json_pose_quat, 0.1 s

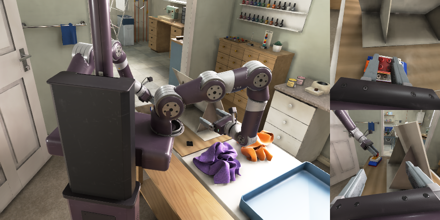R 313 -369 976, 76 65 -7, 65 -73 20, 94. L 559 -70 885, 30 -70 -65, -92 -40 1, 31. Base. Camera -697 -266 1549, 87 10 -49, 15 -99 5
{"right": {"position": [0.313, -0.369, 0.976], "rotation": [0.169, -0.657, -0.323, -0.660], "gripper": 0.094}, "left": {"position": [0.559, -0.070, 0.885], "rotation": [0.232, 0.760, -0.496, 0.350], "gripper": 0.031}, "base": [0.000, 0.000, 0.000]}

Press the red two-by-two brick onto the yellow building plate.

{"right": {"rotation": [0.168, -0.657, -0.323, -0.660]}, "left": {"position": [0.559, -0.070, 0.881], "rotation": [0.232, 0.760, -0.496, 0.349], "gripper": 0.000}, "base": [0.000, 0.000, 0.001]}
